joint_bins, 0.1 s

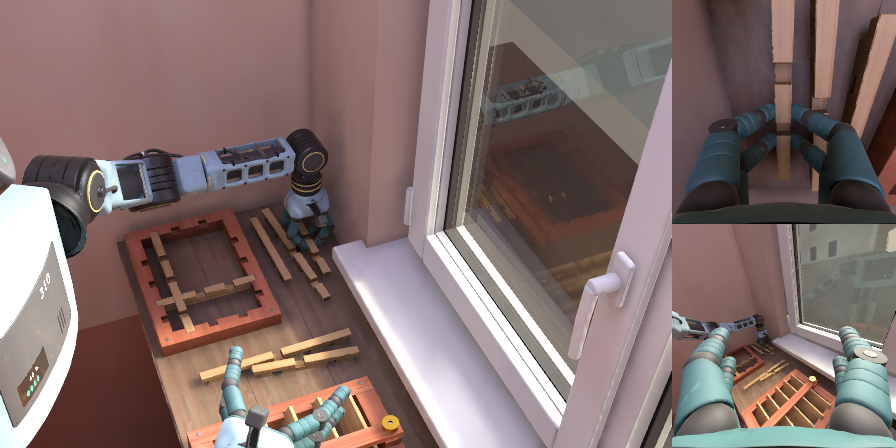R joints 28 27 -7 120 -80 69 -116, 448 -49 1220, 17 98 -7, 98 -17 -13, 112, tips 19 -66 131, 19 66 131, -19 66 131, -19 -66 131. L joints 4 51 16 59 47 -85 -3, 351 641 800, 0 0 -100, -86 -50 0, 9, tips 19 12 130, 19 -14 131, -19 -13 131, -19 12 130. Torso joints 739. Base. Camera 590 -692 2076, -10 73 -67, 99 15 1

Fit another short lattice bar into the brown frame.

128 128 128 128 128 128 128 255 128 128 128 128 128 128 128 128 128 128 128 128 119 130 137 139 131 122 135 0 128 128 128 128 129 127 128 129 127 128 127 127 128 128 128 128
